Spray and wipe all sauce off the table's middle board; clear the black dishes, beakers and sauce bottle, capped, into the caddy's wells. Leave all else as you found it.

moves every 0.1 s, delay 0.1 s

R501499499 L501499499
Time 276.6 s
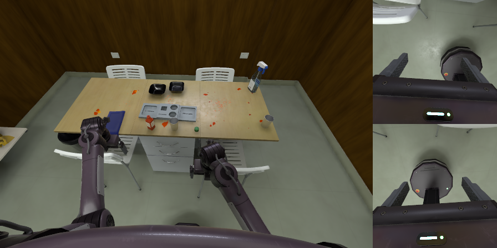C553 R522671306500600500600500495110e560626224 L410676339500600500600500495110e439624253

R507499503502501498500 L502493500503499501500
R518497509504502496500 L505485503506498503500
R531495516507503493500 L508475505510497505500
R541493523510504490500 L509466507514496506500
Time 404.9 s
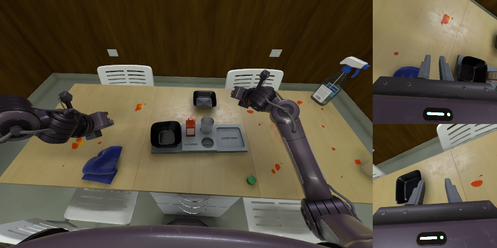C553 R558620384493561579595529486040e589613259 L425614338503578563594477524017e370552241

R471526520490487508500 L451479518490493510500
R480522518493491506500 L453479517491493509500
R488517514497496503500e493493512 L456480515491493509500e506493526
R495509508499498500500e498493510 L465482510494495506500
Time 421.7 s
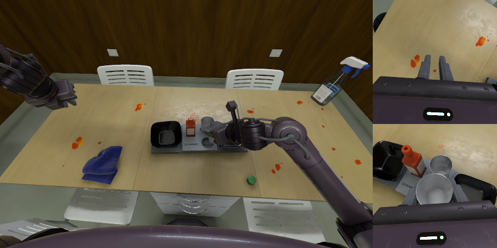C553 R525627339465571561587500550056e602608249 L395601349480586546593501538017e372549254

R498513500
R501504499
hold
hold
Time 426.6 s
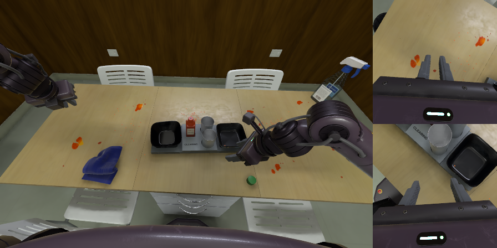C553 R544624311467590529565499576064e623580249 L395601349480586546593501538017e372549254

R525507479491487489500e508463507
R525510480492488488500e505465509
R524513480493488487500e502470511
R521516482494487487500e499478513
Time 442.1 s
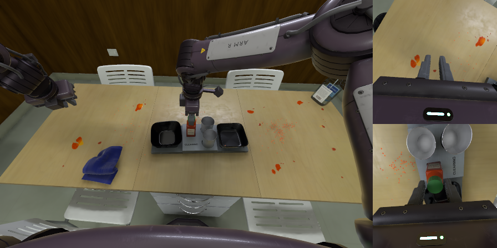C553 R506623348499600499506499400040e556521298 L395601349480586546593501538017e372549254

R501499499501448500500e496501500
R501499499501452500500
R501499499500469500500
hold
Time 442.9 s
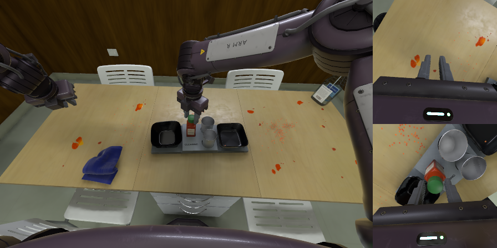C553 R506623348499600499573500432040e554519297 L395601349480586546593501538017e373549254

hold
hold
hold
hold
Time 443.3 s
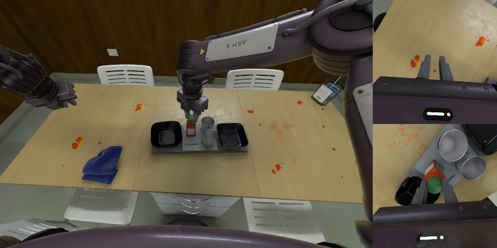C553 R506623348500600499574499432030e554519297 L395601349480586546593501538017e372549254

hold
R501500498500511500500
R501500498500530500500
R501500499500542499500
R501500499500546499500
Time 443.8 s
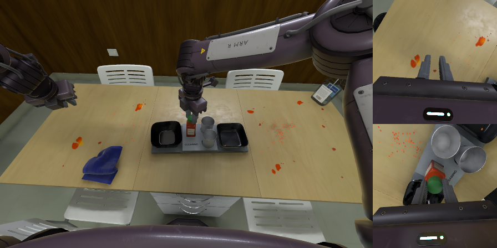C553 R506623348500600499551499414030e555521298 L395601349480586546593501538017e373549254

R502501498500547499500
R502501498500547500500
R502500498499547500500
R501500498499547499500
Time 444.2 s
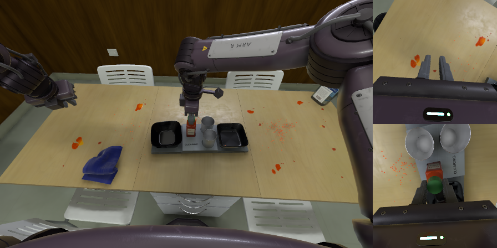C553 R506623348499600500482500402030e559526300 L395601349480586546593501538017e373549254

R501500498499547499500
R501500498499547499500
R501500498499547500500
R501500498500548500500
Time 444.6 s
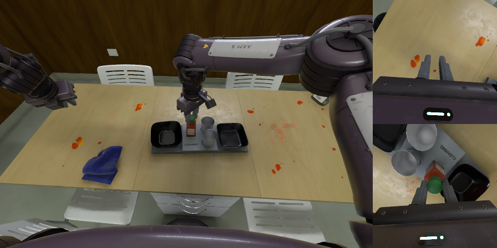C553 R506623348500600499422500437030e561532301 L395601349480586546593501538017e372549254

R501500498500547500500
R501500498499547500500
R501500498499547500500
R501500498499547499500
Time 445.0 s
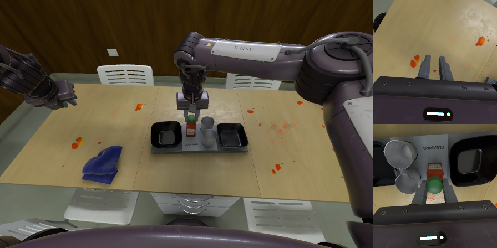C553 R506623348500600499400500504030e562537303 L395601349480586546593501538017e372549254

R501500499499547499500
R501500498500547499500
R501500498500548499500
R501500498499547499500
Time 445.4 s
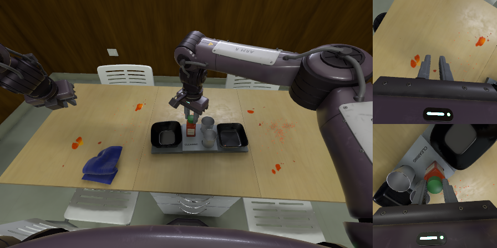C553 R506624348500600499427500569030e563542303 L395601349480586546593501538017e372549254

R501500498499547499500
R501500498499547499500
R501500498499547499500
R502500498499547499500
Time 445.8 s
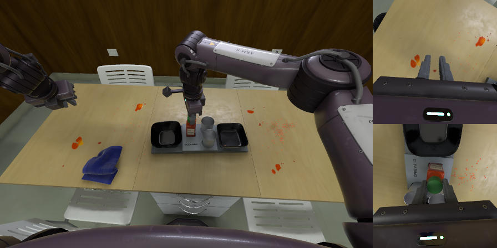C553 R506624348499600499490501599030e563544303 L395601349480586546593501538017e372549254

R502500498499547499500
R501500498499548499500
R501500498499548500500
R501500498499547500500
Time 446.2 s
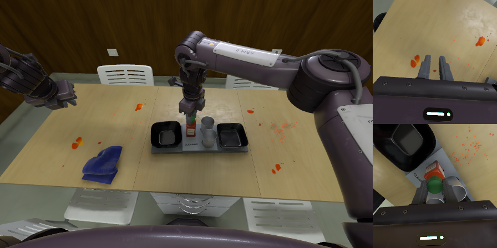C553 R506624348500600499558501581030e563544303 L395601349480586546593501538017e372549254

R501500498499547500500
R500500498499547499500
R501500498499547499500
R501500498500533500500
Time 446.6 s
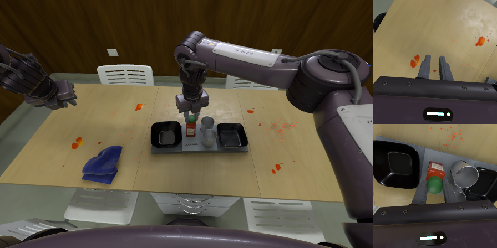C553 R506624348500600499597500524030e563544304 L395601349480586546593501538017e372549254

R501500499500514501500
hold
R501499499500501500500
hold
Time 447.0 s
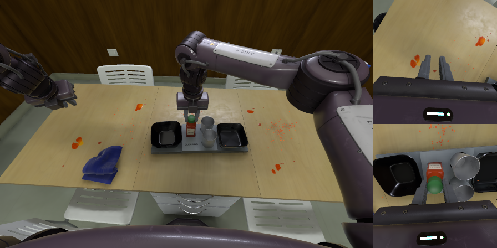C553 R506624348500600499600500503030e563544304 L395601349480586546593501538017e372549254

R501499499500500500510e496497500
Re496497500
hold
hold
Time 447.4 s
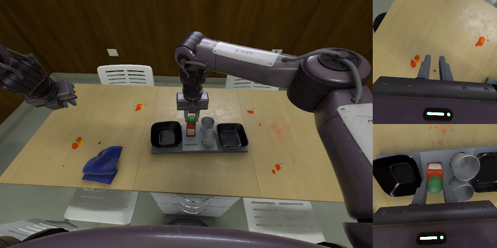C553 R506624348500600498600500503035e563543303 L395601349480586546593501538017e372549254

hold
R500500498500486501500e495488499
R500500498500467501500e495480497
R501499499501456501500
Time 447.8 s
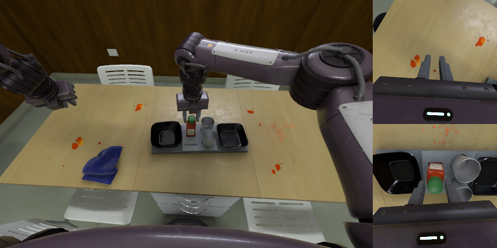C553 R506624348499600498598501518040e563541303 L395601349480586546593501538017e372549254

R501499499501453501500
R502499499500453501500
R502499499500453500500e492489498
R501499499500453500500
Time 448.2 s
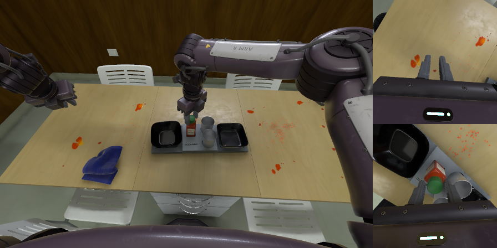C553 R506624348499600498563502578040e562536302 L395601349480586546593501538017e372549254

R500499498500453501500
R500499498500453501500
R502499499501453501500e491488497
R502499499501453501500
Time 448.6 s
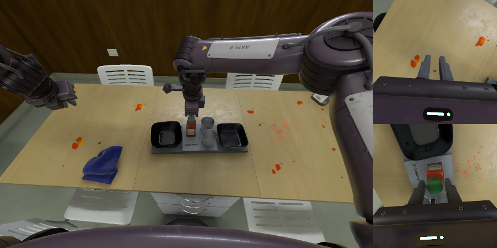C553 R506624348500600498496502600040e560531301 L395601349480586546593501538017e372549254

R501499498500454501500
R500500498500468501500
R501499499500487500500
R502500499500497500500
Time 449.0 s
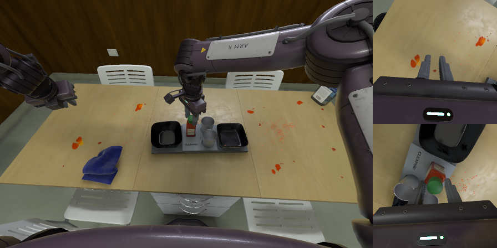C553 R506624348500600498444501583040e558526300 L395601349480586546593501538017e373549254

R501499500500500500460
R501499499
hold
hold
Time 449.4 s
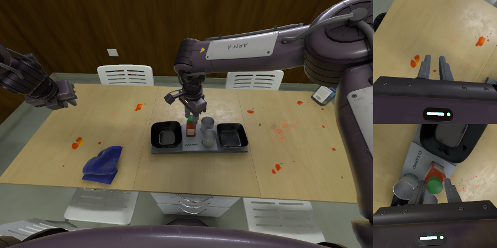C553 R506624348500600498444502583032e557526300 L395601349480586546593501538017e372549254

hold
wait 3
R501500499501506500500
R501500499501524500500
R501501499500541500500
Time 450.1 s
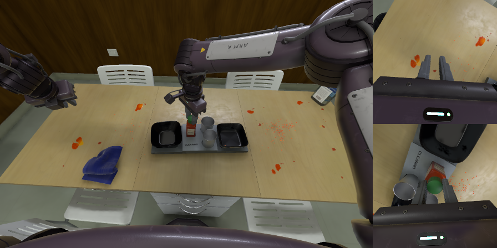C553 R506624348500600498446501584030e557526300 L395601349480586546593501538017e372549254

R501501499500547499500
R501501499500546499500
R501499499500500500500
hold
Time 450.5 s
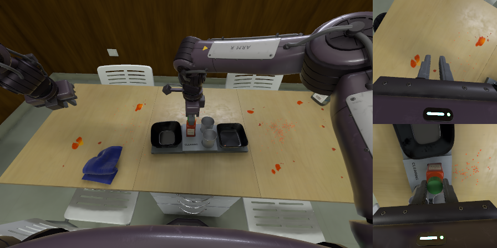C553 R506624348500600499507501600031e560532301 L395601349480586546593501538017e372549254

hold
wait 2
R501499498500499500516
hold
hold
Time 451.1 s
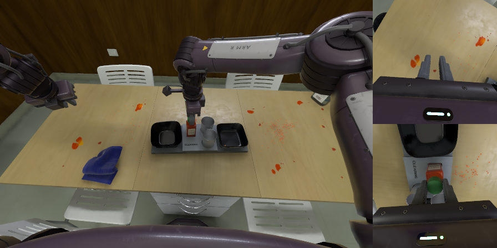C553 R506624348500600499490501600030e560531301 L395601349480586546593501538017e372549254

hold
R501499499
R501493499
R501483499
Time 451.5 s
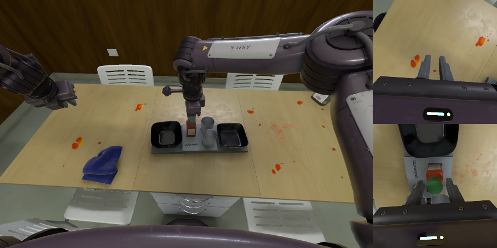C553 R506624348500600499490501599046e560531301 L395601349480586546593501538017e372549254

R501472498
R501463496e498478492
R500459487e500468487
R499459475e506467484
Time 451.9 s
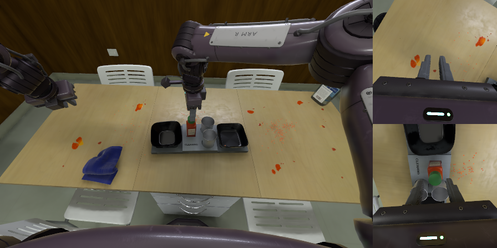C553 R506613347500600499490501599046e560524299 L395601349480586546593501538017e372549254

R500463466e510469483
R500469463e512475484
R500475467e510481486
R500481476e505483487
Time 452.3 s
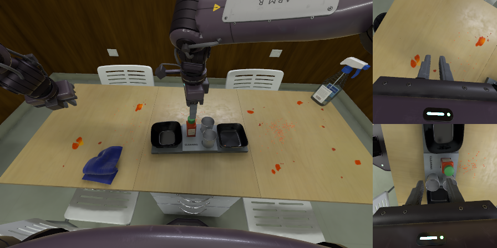C553 R505597335500600500490500599046e565510292 L395601349480586546593501538017e372549254

R500488486e500487490
hold
R501500498
R501500499
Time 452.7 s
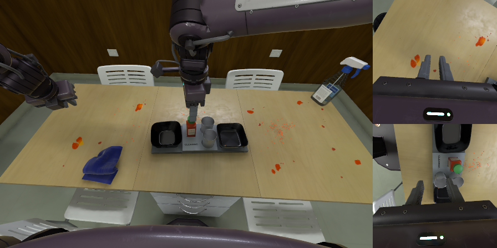C553 R505592328500600499490501599046e567505287 L395601349480586546593501538017e372549254

hold
hold
hold
hold
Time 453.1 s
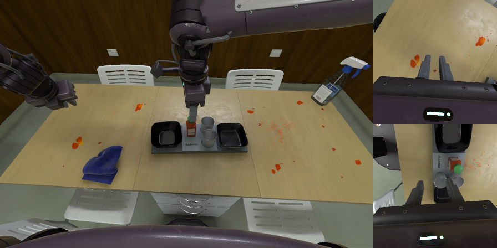C553 R505592328500600499490501599046e567505287 L395601349480586546593501538017e372549254

hold
hold
hold
hold
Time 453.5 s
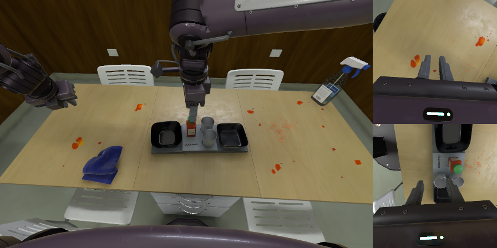C553 R505592328500600499490501599046e567505287 L395601349480586546593501538017e372549254

done
